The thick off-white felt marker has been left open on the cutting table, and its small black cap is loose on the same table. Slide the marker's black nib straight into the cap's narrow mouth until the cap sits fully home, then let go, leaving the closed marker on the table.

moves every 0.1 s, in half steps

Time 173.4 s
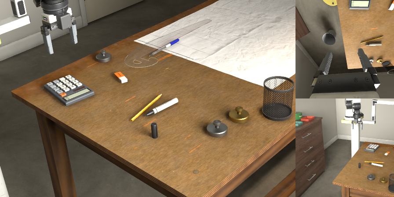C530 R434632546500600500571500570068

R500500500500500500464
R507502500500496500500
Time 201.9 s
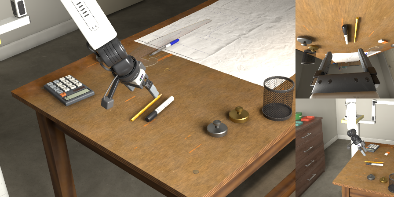C530 R486665538532584544418500558068

hold
hold
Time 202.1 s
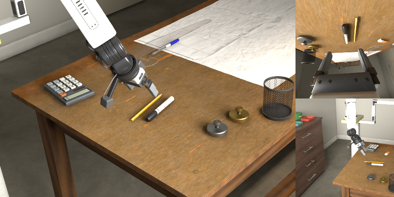C530 R485664538532584545418500558068

hold
hold
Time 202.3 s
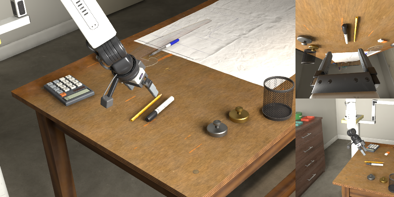C530 R486665538532584545418500558068

hold
hold
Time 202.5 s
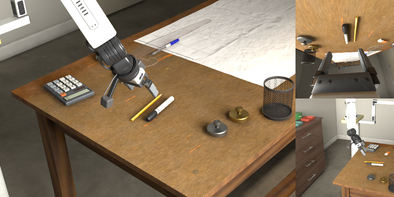C530 R486665538532584545418500558068

hold
hold
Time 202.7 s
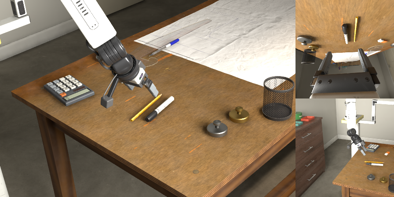C530 R486665538532584545418500558068

done
